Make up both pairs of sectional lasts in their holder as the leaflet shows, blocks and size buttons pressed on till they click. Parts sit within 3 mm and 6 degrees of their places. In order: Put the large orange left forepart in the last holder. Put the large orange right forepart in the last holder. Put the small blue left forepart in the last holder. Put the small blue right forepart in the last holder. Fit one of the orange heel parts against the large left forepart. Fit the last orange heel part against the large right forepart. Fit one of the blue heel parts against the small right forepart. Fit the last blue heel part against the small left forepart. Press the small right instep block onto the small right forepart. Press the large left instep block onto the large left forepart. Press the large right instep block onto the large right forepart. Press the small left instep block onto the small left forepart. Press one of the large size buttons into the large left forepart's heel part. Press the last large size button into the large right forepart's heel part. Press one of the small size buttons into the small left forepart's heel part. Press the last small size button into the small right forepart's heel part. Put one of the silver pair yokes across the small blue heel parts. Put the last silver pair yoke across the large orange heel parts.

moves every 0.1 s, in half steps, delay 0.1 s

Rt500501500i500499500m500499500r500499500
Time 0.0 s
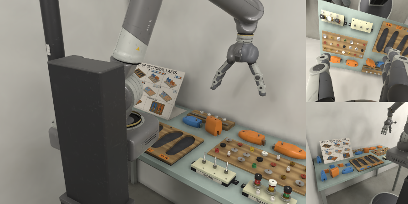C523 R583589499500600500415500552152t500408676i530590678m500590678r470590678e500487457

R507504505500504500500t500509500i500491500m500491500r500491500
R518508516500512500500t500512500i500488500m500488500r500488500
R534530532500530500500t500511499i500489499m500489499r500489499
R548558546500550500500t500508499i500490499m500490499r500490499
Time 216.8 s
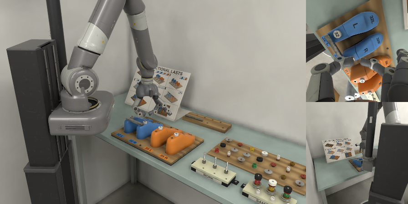C523 R496649562499600499598501522015t500480658i530619662m500518660r470618662e469496518

R579500516500576500500r500506495
R578500521500574498500i500503498
R576500523500574498500i500501499
R577500525502576498500
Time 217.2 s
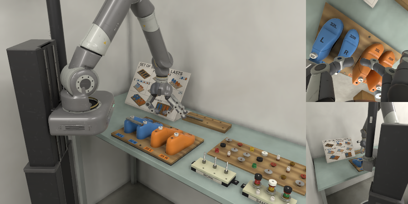C523 R513649566499600499593501463016t500479658i530625657m500518660r470624657e475501523

R577500529502576498500
R574498533500576498500i500503497
R570500538500576498500e520530535
R567500542500576498500e520534537
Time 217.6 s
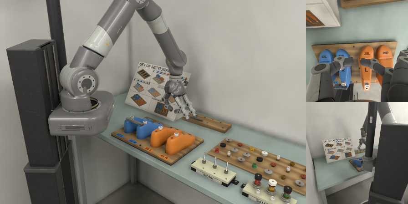C523 R530649574499600500556500417016t500479658i530622660m500518660r470624657e479507531

R565500545500576498500
R562500551500574498500
R559502556500574498500i500504496
R555504556502576498500
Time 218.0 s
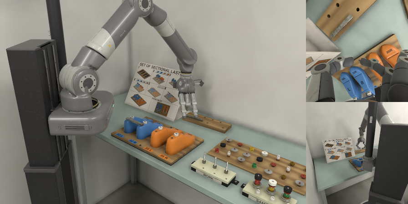C523 R544649585499600499500499400016t500479658i530622660m500519660r470624657e483517542

R555510558502576498500
R555524558500576498500
R551542555500570498500
R537556541502544498500
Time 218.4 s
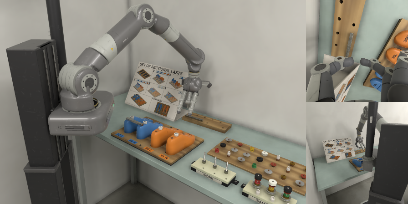C523 R556655598499600499445499417016t500479658i530622660m500519660r470624657e486533554

R521560521502518498500
R511544506
R504524499
R500510498
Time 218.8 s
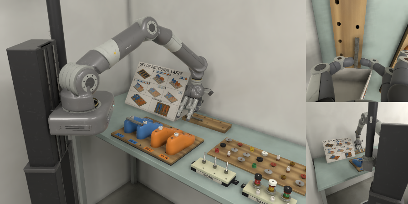C523 R559665601500600500438499422016t500479658i530622660m500519660r470624657e489542557

hold
hold
hold
hold
R500516502
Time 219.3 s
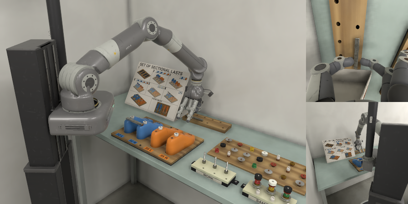C523 R559665601500600500438500421016t500479658i530622660m500519660r470624657e489542557

R500532502
R498534500
R498522500
R500510498
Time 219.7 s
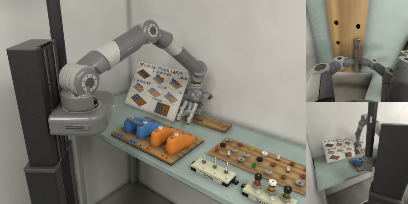C523 R559671602500600500438500421016t500479658i530622660m500519660r470624657e490546558

hold
R500500500
Rt500504500i500503497m500495500
Rt500505500
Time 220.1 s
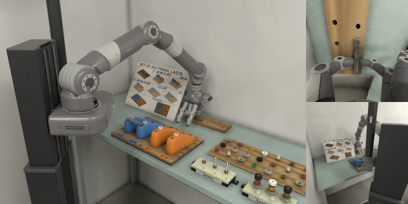C523 R559672601500600500438500421014t500480658i530622660m500518660r470624657e490546558

Rt500505500m500495500
Rt500504500m500495500
Rt500498500m500495500
Rt500500499i500503497m500497498
Rt500504497i500500499m500493495r500495505
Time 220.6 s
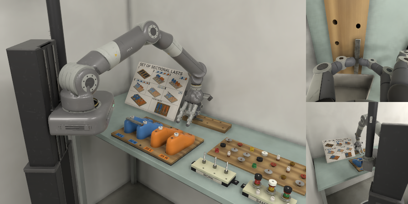C523 R559672601500600500438500421006t500483659i530621661m500512661r470624657e490546558

Rt500507495i500496503m500491493r500493506
Rt500507496i500494505m500490494r500493506
Rt500508496i500495504m500489494r500490508
Ri500496503r500494505
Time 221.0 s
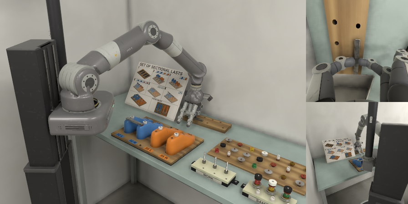C523 R559672601500600500438500421006t500483658i530613667m500513660r470615665e490546558

Rr500495503
Ri500497502r500497502
R500496500r500496502
R500470500r500495503
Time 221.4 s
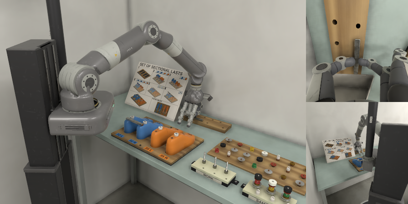C523 R559672601500600500438500421006t500483658i530609670m500513660r470609670e490546558

R499440496500498500500
R489414483500488500500i500499501r500495503
R481404466500474500500e480416461
R471420452500454500500
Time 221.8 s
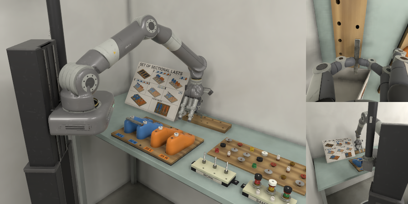C523 R558657599500600500444500417006t500483658i530608670m500513660r470603673e486532553

R465448441500436502500
R462466437498428502500
R462476437498426500500
R462482437498426502500
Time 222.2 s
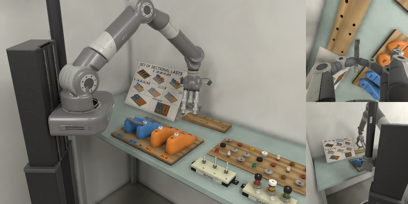C523 R550647586501600500490500401006t500483658i530606672m500513660r470601674e483517541

R462486437498426502500
R464492437500428502500
R462494437500428502500
R462494439498428500500
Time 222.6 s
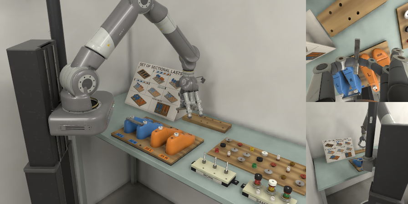C523 R542644572500600501545500411006t500483658i530606672m500513660r470601674e481508528

R462496439498428500500
R461498439498426502500
R462500437498426502500
R462500437500428502500
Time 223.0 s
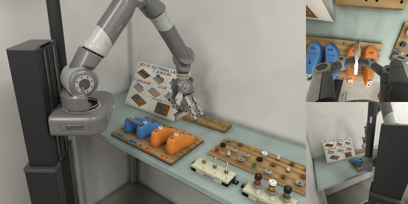C523 R533644558500600500587500450006t500483658i530606672m500513660r470601674e479501517

R462498439500428502500
R462498439498428500500
R462500437498428500500
R462500437500428502500
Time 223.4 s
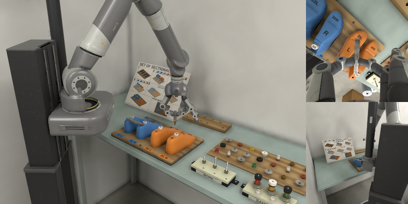C523 R525644545501600500600499505006t500483658i530606672m500513660r470601674e475496507

R464500437500428502500
R462500439498428500500e485484454
R463502441498430500500e483486456
R470502448500446500500
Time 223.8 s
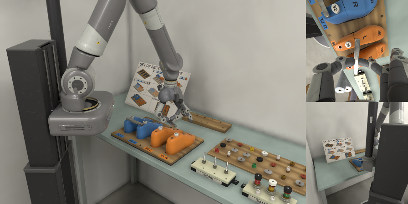C523 R516644531501600500582500557006t500483658i530606672m500513660r470601674e471492496

R476504461500464502500
R487508478498482502500
R495512493
hold
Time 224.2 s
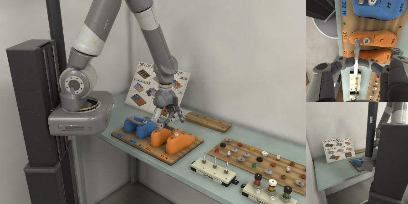C523 R512645523500600500566500575006t500483658i530606672m500513660r470601674e470492494

hold
hold
hold
hold
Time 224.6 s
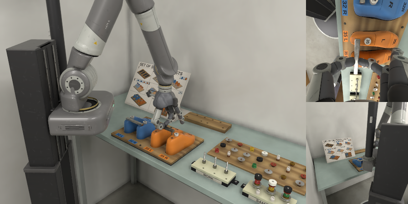C523 R512646523500600499566500575006t500483658i530606672m500513660r470601674e470492494

R500510498
R499522496
R500524498
R500522500
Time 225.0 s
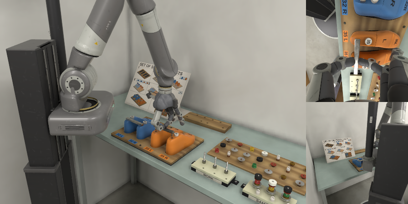C523 R512649523500600499566501575006t500483658i530606672m500513660r470601674e474494495

R500518500500502498500
R498516500
R500510498500500500500
R500506498
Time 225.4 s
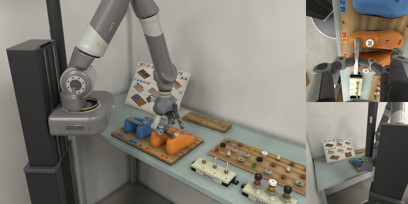C523 R512653523501600499567500574006t500483658i530606672m500513660r470601674e477496496

R500504500
hold
hold
Rt500506496m500492496
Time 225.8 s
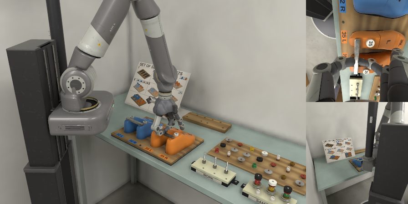C523 R512654523500600499567500575006t500483658i530606672m500513660r470601674e477496496

R500498500t500502499i500501500m500497499
Rt500499500m500501500
R500494500t500497500m500502500
R498482498t500496500i500500501m500504500
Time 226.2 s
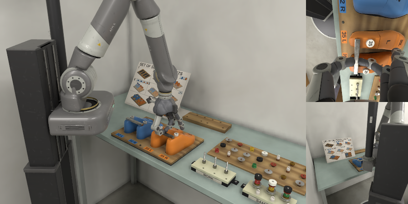C523 R512654523500600499567500575007t500483658i530606672m500513660r470601674e477496496

R498470498i500507496m500505500r500509495
R495456497t500490500i500511492m500512500r500513491
R491444497t500483500i500509494m500518499r500516489
R489434496t500481507i500512490m500522509r500510492
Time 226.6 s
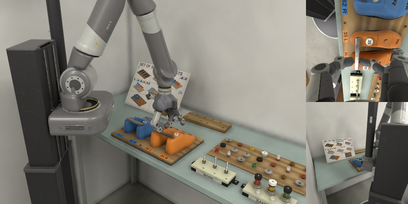C523 R511646522501600499567500575023t500476658i530612667m500522660r470610669e467491493

R489430496t500485508i500509492r500509493
R491436495502500502500i500508493r500505496
R493448497i500505495r500505496
R495462497r500505496
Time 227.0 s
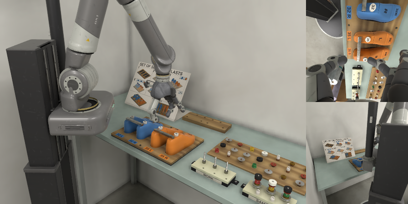C523 R509631522501600500567499575059t500459666i530622659m500541669r470619662e451485493

R496474499i500502499r500505495
R498486500r500504496
Rr500504496
hold
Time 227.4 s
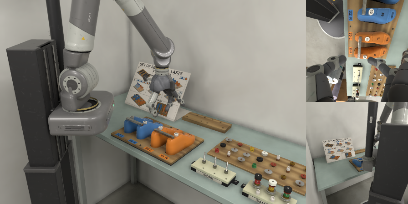C523 R508626522500600500567499575060t500458667i530625657m500541669r470620661e447485493

hold
Rt500499500
hold
hold
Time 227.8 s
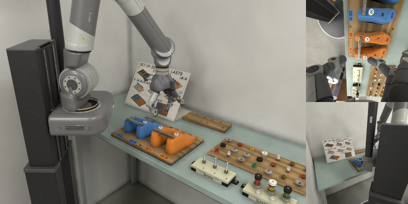C523 R508626522500600500567500575060t500458666i530625657m500541669r470621661e447485493

hold
hold
hold
hold
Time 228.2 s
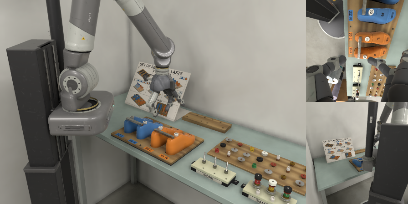C523 R508626522500600500567500575060t500457667i530625657m500541669r470621661e447485493

hold
hold
hold
hold
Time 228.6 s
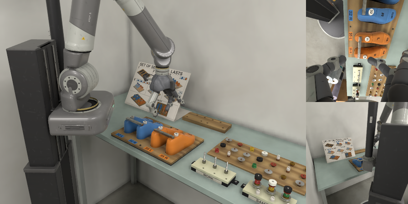C523 R508626522500600500567500575060t500457667i530625657m500541669r470621661e447485493

done
